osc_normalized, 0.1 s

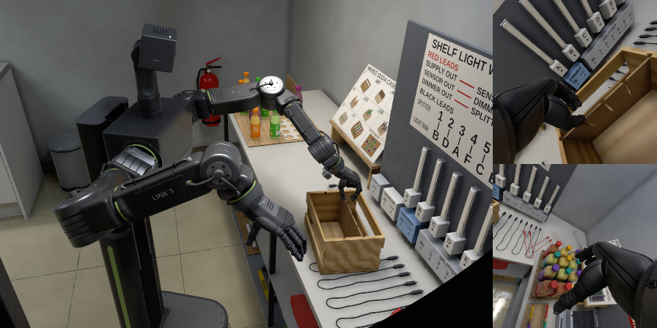R 500 -444 1251, 0 0 -100, 100 -1 0, 81, tips 13 -10 103, 18 89 104, 3 90 105, -11 90 102, -24 88 86. L 657 137 976, 2 0 -100, -98 -20 -2, 14, tips 13 -26 105, 19 -53 105, 6 -53 105, -9 -34 55, -18 -34 49. Base. Camera 586 -1044 1806, -19 83 -52, 97 22 -1

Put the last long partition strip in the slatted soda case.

[-0.002, 0.002, 0.002, 0.000, 0.000, 0.000, -1.00, 0.000, 0.000, 0.000, 0.000, 0.000, 0.000, 0.000, 0.000, 0.000, 0.000, 0.000, 0.000, 0.000, 0.000, 0.000, -0.043, 0.080, 0.020, -0.001, 0.002, -0.071, 0.63, 0.000, 0.000, 0.000, 0.000, 0.000, 0.000, 0.000, 0.000, 0.000, 0.000, 0.000, 0.000, 0.000, 0.000, 0.000, 0.000, 0.000, 0.000]
